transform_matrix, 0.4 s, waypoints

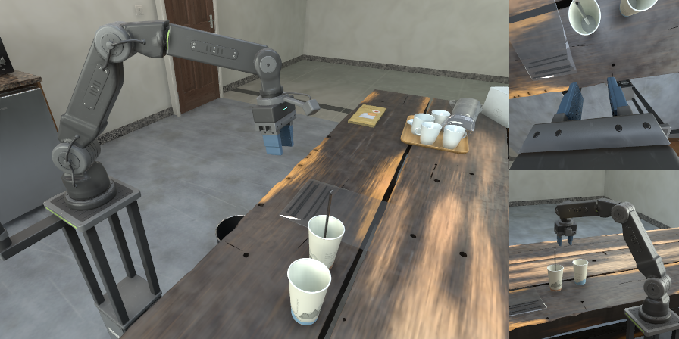R 475 230 322, 20 0 -98, 0 -100 0, 42. Camera 784 -334 647, -48 71 -52, 83 55 -1
matrix: 0.980 0.001 0.199 0.475 0.001 -1.000 -0.003 0.230 0.199 0.003 -0.980 0.322; gripper: 0.042

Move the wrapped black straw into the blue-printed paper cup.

matrix: 0.941 -0.001 0.338 0.581 0.000 -1.000 0.000 0.247 0.338 0.000 -0.941 0.281
